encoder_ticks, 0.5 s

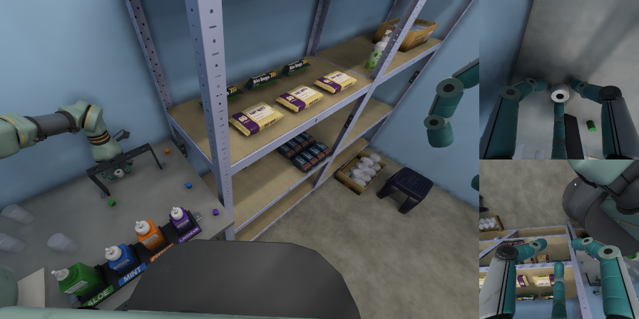R joints -29 130 89 124 -79 130 119, 228 -219 1315, 0 0 -100, -8 100 0, 45, tips 0 -31 147, 26 15 146, -26 15 146. L joints 89 51 -117 64 -103 84 -95, 522 482 867, -11 4 -99, 15 -99 -6, 42, tips 0 29 147, 26 -15 147, -25 -14 147. Torso joints 413. Base. Camera 102 3 1445, 65 2 -76, 4 -100 0
1714,3526,3061,3459,1151,3532,3404,45,0,-31,147,26,15,146,-26,15,146,3056,2631,713,2773,874,3001,969,42,0,29,147,26,-15,147,-25,-14,147,413,0,0,2048

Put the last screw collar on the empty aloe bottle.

1714,3527,3061,3459,1151,3532,3404,45,0,-31,147,26,16,147,-26,16,147,3057,2633,711,2778,873,3003,971,21,0,18,143,11,-7,141,-11,-6,140,413,0,0,2048
